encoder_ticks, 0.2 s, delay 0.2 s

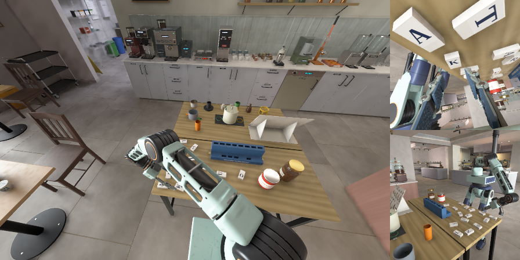R joints -51 81 15 61 -28 92 -5, 301 304 63, -17 -77 -62, 98 -21 0, 48. Torso joints 379. Base. Camera 0 145 821, 70 9 -71, 13 -99 0
1469,2971,2214,2738,1729,3098,1992,48,379,0,0,2048

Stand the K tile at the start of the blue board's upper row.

1463,3036,2205,2661,1727,3107,1984,42,379,0,0,2048
